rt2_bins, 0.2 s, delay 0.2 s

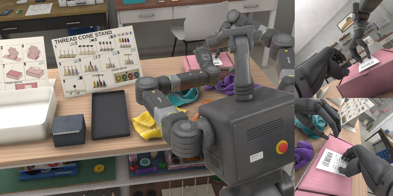R 681 -259 88, -9 7 -99, 46 89 2, 28, tips 14 25 125, 21 69 126, 4 67 125, -12 69 122, -28 71 110. L 624 -169 123, 78 -26 -57, -54 18 -82, 30, tips 15 -24 124, 21 -69 126, 4 -69 125, -13 -70 121, -27 -72 109. Base. Camera -590 616 856, 77 -30 -56, -40 -92 -5

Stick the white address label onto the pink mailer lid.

0 128 128 128 128 128 128 178 128 128 128 128 128 128 128 128 128 128 128 128 128 128 128 134 142 131 128 128 128 149 129 129 128 128 127 128 128 126 128 128 127 128 128 126 128 128 128 128
